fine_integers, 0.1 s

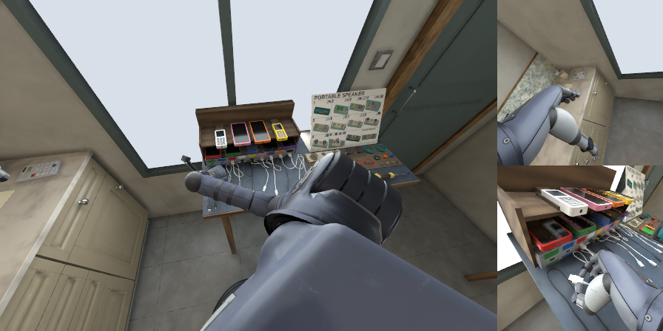R 524 -352 31, 41 -14 -90, -24 -97 4, 4, tips 18 33 106, 18 59 108, 6 46 63, -10 43 56, -22 42 51. L 608 60 454, 0 0 -100, -100 0 0, 96, tips 15 12 123, 21 -106 124, 4 -106 125, -13 -107 122, -28 -104 102. Base. Head -53 50. Camera 97 -61 691, 39 -51 -76, -79 -61 0
52364,-35193,3066,29597,-3444,6638,447,1823,3296,10644,1818,5934,10832,621,4552,6264,-1028,4332,5586,-2216,4187,5065,60772,6001,45428,-22216,22207,5,9600,1505,1197,12309,2111,-10564,12424,399,-10617,12530,-1255,-10692,12154,-2815,-10436,10223,0,0,0,-9173,8679

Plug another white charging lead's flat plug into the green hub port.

53653,-35741,2565,28471,-6977,6323,0,1914,4454,10079,2063,4785,10186,623,4555,6257,-1039,4353,5568,-2183,4185,5058,60805,5992,45392,-22220,22214,6,9600,1504,1196,12309,2111,-10564,12424,399,-10617,12530,-1256,-10692,12154,-2816,-10435,10223,19,-2,0,-9168,8679
